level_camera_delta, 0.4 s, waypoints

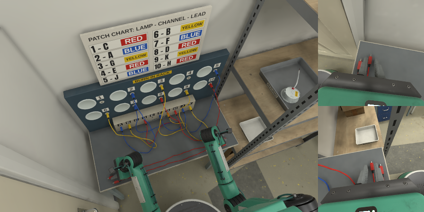R 393 1204 442, 61 77 21, 32 0 -95, 20. L -245 1206 225, -60 77 -20, -32 0 95, 20. Base. Camera 2031, 1 88 48, 100 -1 0

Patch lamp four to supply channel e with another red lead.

R507530502 L493529497500500500500
